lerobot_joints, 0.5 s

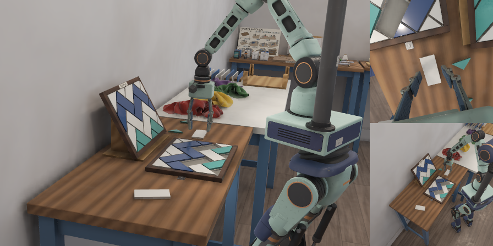R joints 13 37 29 115 -30 35 -85, 461 83 46, 0 0 -100, 86 51 0, 63. Torso joints 399. Base. Camera -638 1360 554, 65 -70 -29, -72 -69 4
{"j1.pos": 12.8, "j2.pos": 36.9, "j3.pos": 28.8, "j4.pos": 115.0, "j5.pos": -29.5, "j6.pos": 35.4, "j7.pos": -84.9, "grip.pos": 45, "t1.pos": 399.1, "forward.pos": 0.0, "left.pos": 0.0, "turn_left.pos": 0.0}

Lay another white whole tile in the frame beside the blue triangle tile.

{"j1.pos": 12.2, "j2.pos": 38.4, "j3.pos": 27.5, "j4.pos": 115.3, "j5.pos": -30.8, "j6.pos": 33.6, "j7.pos": -84.2, "grip.pos": 45, "t1.pos": 399.1, "forward.pos": -0.1, "left.pos": 0.2, "turn_left.pos": 0.0}
